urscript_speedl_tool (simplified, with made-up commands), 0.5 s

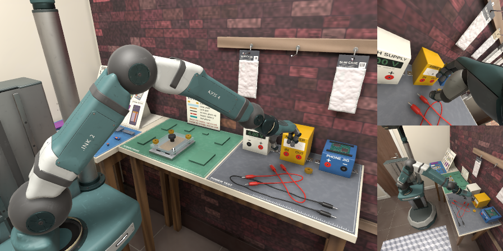R 308 434 739, 24 94 24, 91 -30 29, 39, tips 15 20 124, 24 74 125, 6 74 126. Base. Camera 533, -2 42 91, 100 4 0

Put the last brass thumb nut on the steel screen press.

speedl(in_tool([-0.115, 0.077, 0.027, 0.33, 0.14, 0.58]), a=5)
rq_move(149)
set_thumb([0.000, 0.000, 0.000])
set_index([0.000, 0.000, 0.000])
set_middle([0.000, 0.000, 0.000])
set_base([0.000, 0.000, 0.000])
